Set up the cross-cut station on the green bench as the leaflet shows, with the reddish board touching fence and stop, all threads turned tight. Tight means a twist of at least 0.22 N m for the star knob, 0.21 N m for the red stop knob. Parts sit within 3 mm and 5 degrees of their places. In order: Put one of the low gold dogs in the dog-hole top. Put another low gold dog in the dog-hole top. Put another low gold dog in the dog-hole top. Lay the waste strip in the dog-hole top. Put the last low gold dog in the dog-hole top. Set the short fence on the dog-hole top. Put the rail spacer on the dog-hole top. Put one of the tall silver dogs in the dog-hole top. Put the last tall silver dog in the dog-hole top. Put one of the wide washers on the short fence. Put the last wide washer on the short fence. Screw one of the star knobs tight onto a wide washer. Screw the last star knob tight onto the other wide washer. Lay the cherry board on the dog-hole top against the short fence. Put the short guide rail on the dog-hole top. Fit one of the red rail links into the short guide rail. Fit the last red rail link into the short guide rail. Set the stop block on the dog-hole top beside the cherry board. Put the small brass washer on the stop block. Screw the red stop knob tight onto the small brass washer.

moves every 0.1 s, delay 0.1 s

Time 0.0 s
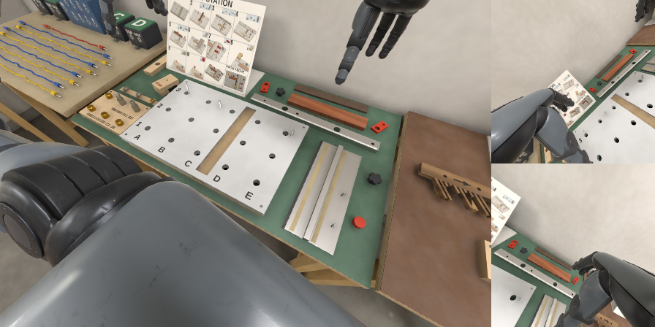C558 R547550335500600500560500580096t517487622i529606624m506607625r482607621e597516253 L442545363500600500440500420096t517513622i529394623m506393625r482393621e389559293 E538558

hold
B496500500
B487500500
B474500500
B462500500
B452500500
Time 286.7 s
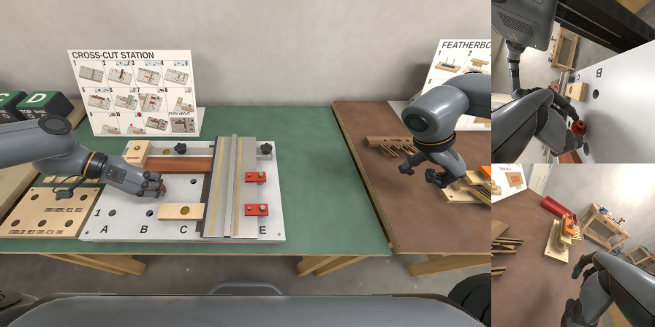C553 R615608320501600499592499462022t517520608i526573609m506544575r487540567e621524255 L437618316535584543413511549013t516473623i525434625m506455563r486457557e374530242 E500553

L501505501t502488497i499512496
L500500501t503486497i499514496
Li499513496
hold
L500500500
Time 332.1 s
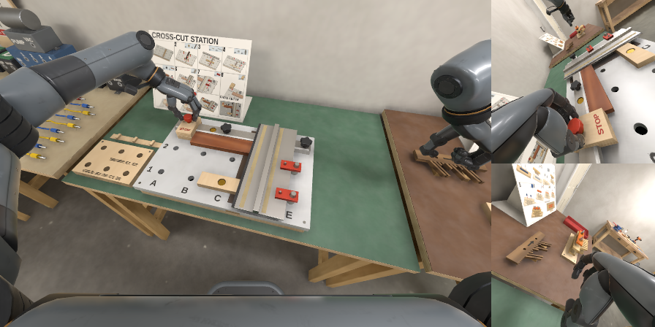C553 R615589320501600499593499463022t517520608i526573609m506544575r487540567e622524248 L447610382502600500400502494027t518475623i526430626m506434625r486457556e403548299 E500553

L500485499t499494500i499509499m500501500
L504471497500501500500t499494500i499508499m500501500
L518468488500505500500t500495500i500501500
L533475477500510501500t500496500i500498500e497485496
L543494471500513501500t500496500e500491499
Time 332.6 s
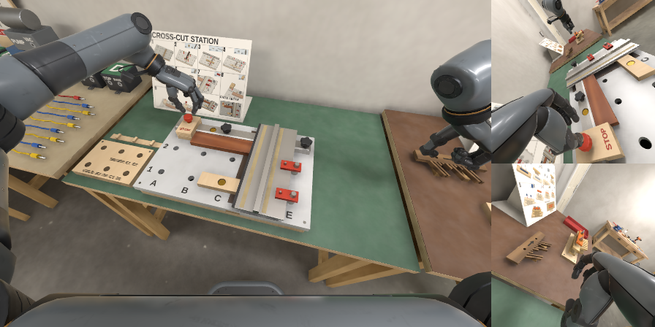C553 R615589320501600499593499463022t517520608i526573609m506544575r487540567e622524248 L453599378502600500400502500022t517471624i525435625m506431625r487460566e401544298 E500553

L547513469499514501500t500496500e504501502
L544526470498513501500t500496500e507509505
L538530474499511500500t500496500e509510508
L526528483500507500500t500496500e507512506
L513524491500504500500t500496500e505512505
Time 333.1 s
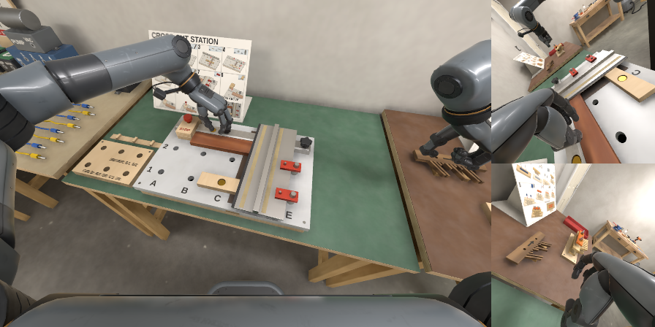C553 R615589320501600499593499463022t517520608i526573609m506544575r487540567e622524248 L475609362500600499403500523017t517465624i525434625m506430625r487460566e404545299 E500553

L504513496t500496500
Lt500496500
L500500500t500496500
L500500500t500499500i500501500m500501500
Lt501487495i499508498m500508498r500499499
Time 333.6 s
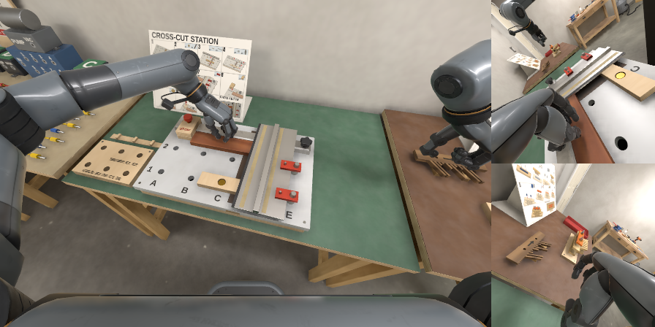C553 R615589320501600499593499463022t517520608i526573609m506544575r487540567e622524248 L477614361500600499403501525011t517460624i525434625m506430625r487460566e405548300 E500553

Lt500499500i500503500m500503500r500500501
Lt500499500i500505500m500505500r500500501
Lt499504502i500502501m500503501r500500501
L500500500i500504500m500505500
L500505500i500505500m500505500
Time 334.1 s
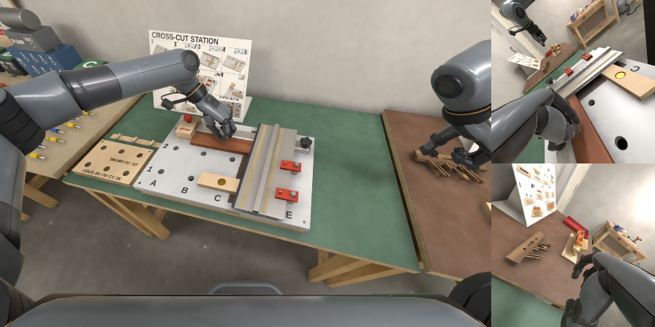C553 R615589320501600499593499463022t517520608i526573609m506544575r487540567e622524248 L477613361500600499403501525002t517457623i525440625m506437625r487460567e405548300 E500553

L501510499i499505500m500505500
L501512499i500505500m500505500
L500512500i500505500m500505500
L497510501m500505500
L495510503499500500500m500505500
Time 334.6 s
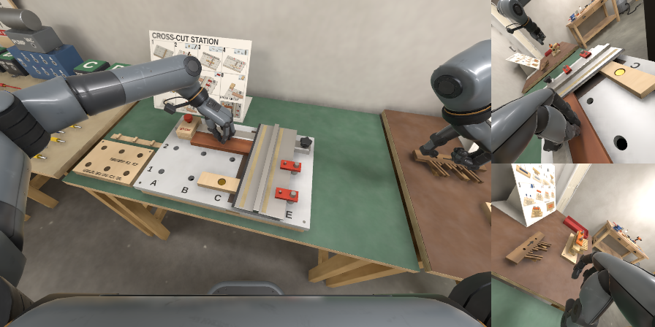C553 R615589320501600499593499463022t517520608i526573609m506544575r487540567e622524249 L478617362501600499403501525000t517458624i524446625m506444625r487460567e405550302 E500553

L493510505t501491497i499506498m500504498r500500498
L491510506t502487496i499509497m500505497r500500497
L490510506
L490510504t502488495i499510496r500500497
L489510504t501493497i499509497m500503499r500500497
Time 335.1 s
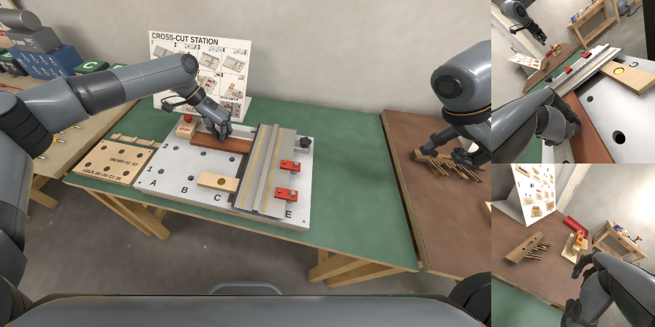C553 R615589320500600499593499463022t517520608i526573609m506544575r487540567e622524249 L476616363502600498403502525000t517455623i524445626m506448624r487460564e405551302 E500553

L489510504r500500497
L491510503t502490496i499510496m500504498r500500497
hold
Lr500499498
Lt501493498i499508497m500502499r500499497
Lt500499500i500506498m500499500
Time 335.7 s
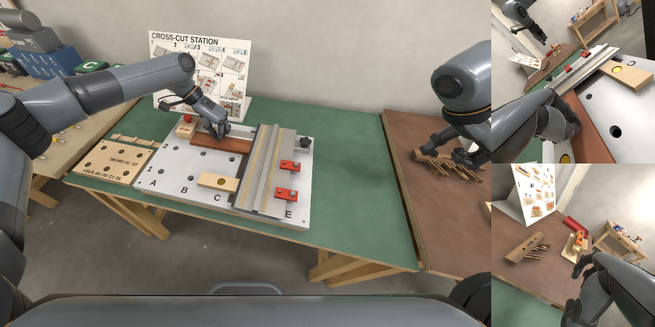C553 R615589320500600499593499463022t517520608i526573609m506544575r487540567e621524249 L474616364502600498403502525000t517455623i524445626m506448624r487459560e405551301 E500553

L495504502t500503500i500502499m500497500r500500499
L495491502t499519503i501486502m500482503r500501503e497491499
L493472502t500535503i503471502m500468503r500500507e496483498
L487454502t500544500i504462499m500466501r500500507e493479496
L482449502500501500500t501533498r500500506e493479494
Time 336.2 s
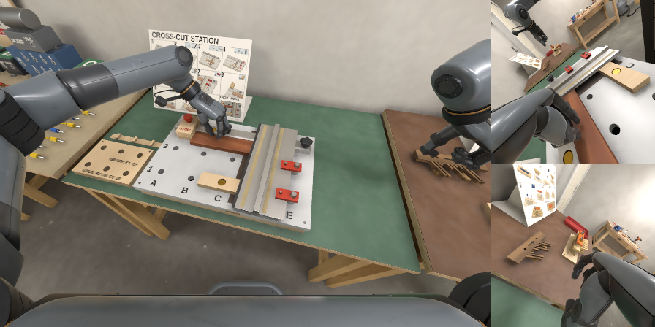C553 R615588320501600499593499463022t517520608i526573609m506544575r487540567e622524248 L472611364501600498403501525021t516470626i525433628m506432627r487460560e404546299 E500553

L480449504499501500500i502483497m500484497
R500501499 L481458505
L486468505
L491481503499500500500
R500500501 L496491500
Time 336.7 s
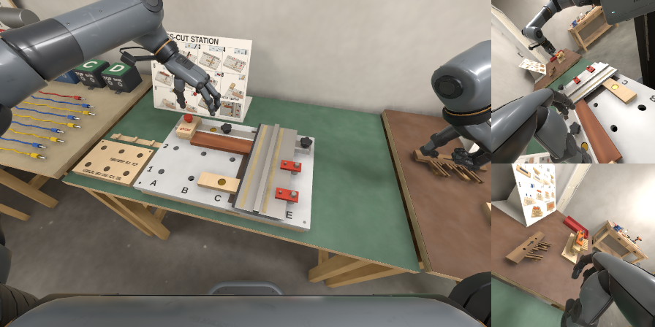C553 R615589320501600499593499463022t517520608i526573609m506544575r487540567e622524248 L462587366501600497403501526083t517503624i528404625m506404624r487460566e402538298 E500553

hold
L500500500
hold
hold
hold
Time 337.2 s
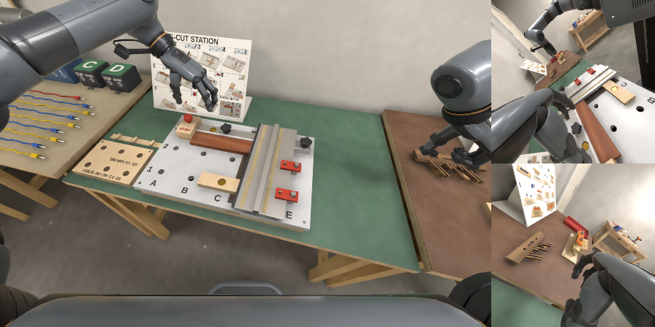C553 R615589320501600499593499463022t517520608i526573609m506544575r487540567e622524248 L461585366501600497403502525084t517503624i528403625m506403624r487460566e402538298 E500553

hold
hold
hold
hold
hold
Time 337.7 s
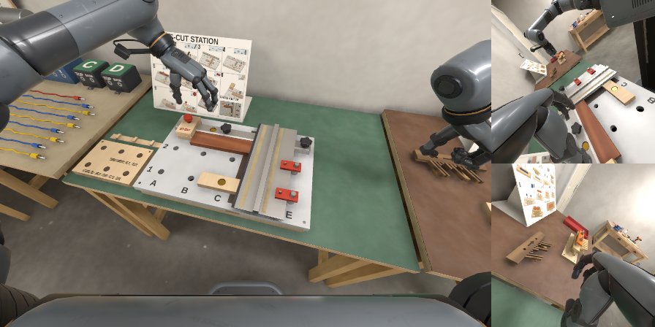C553 R615589320501600499593499463022t517520608i526573609m506544575r487540567e622524248 L461585366501600497403501526084t517503624i528403625m506403624r487460566e402538298 E500553

hold
